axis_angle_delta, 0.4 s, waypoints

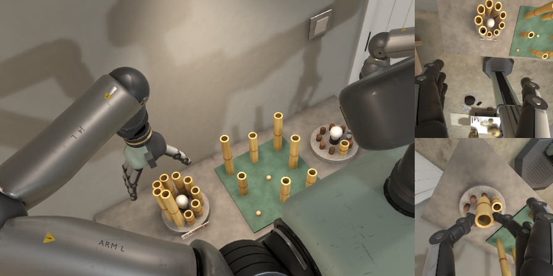R 471 -415 1007, 0 1 -100, -68 74 1, 26, tips 0 -22 145, 23 77 145, 0 21 146, -23 77 145. L 439 282 1294, 0 0 -100, 0 -100 0, 126, tips 0 76 145, 23 -74 147, 0 -74 147, -23 -74 147. Base. Camera -39 272 1953, 60 -17 -78, -44 -89 -15

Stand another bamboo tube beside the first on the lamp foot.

right position: 0.1 0.1 -2.6; rotation: -0.04 -0.05 1.00 11.7; gripper: 1.2; thumb: 0.0 1.0 -0.4; index: 0.0 0.0 0.0; middle: 0.0 -1.6 -0.5; ring: 0.0 0.0 0.0
left position: 0.0 0.1 0.0
base: 0.0 0.0 0.0
